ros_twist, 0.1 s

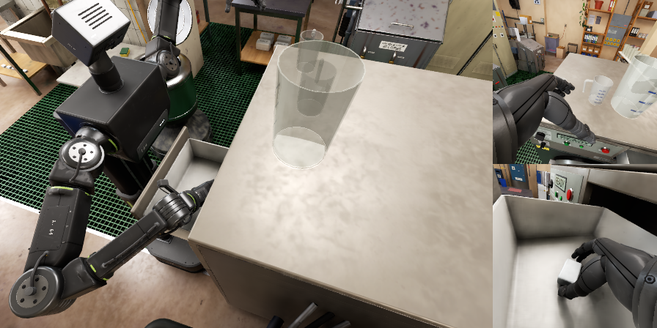R 347 -116 1211, -32 35 -88, 66 75 6, 58, tips 13 4 105, 20 74 106, 6 74 106, -9 34 52, -18 33 47. L 364 271 1596, 37 -65 -67, -88 -48 -1, 81, tips 13 10 103, 18 -89 104, 3 -89 105, -11 -90 102, -24 -88 86. Camera 603 -439 1927, -18 53 -83, 95 31 -1

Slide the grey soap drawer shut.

right_twist: {linear: {x: -0.046, y: 0.032, z: 0.089}, angular: {x: -0.10, y: -0.08, z: 0.35}}
right_gripper: {position: 0.058}
right_thumb: {thumb_x: 0.000, thumb_y: 0.000, thumb_z: 0.000}
right_index: {index_x: 0.000, index_y: 0.000, index_z: 0.000}
right_middle: {middle_x: 0.000, middle_y: 0.000, middle_z: 0.000}
right_ring: {ring_x: 0.003, ring_y: -0.003, ring_z: 0.011}
right_little: {little_x: 0.000, little_y: 0.000, little_z: 0.000}
left_twist: {linear: {x: 0.000, y: 0.000, z: 0.000}, angular: {x: 0.00, y: 0.00, z: 0.00}}
left_gripper: {position: 0.081}
left_thumb: {thumb_x: 0.000, thumb_y: 0.000, thumb_z: 0.000}
left_index: {index_x: 0.000, index_y: 0.000, index_z: 0.000}
left_middle: {middle_x: 0.000, middle_y: 0.000, middle_z: 0.000}
left_ring: {ring_x: 0.000, ring_y: 0.000, ring_z: 0.000}
left_little: {little_x: 0.000, little_y: 0.000, little_z: 0.000}
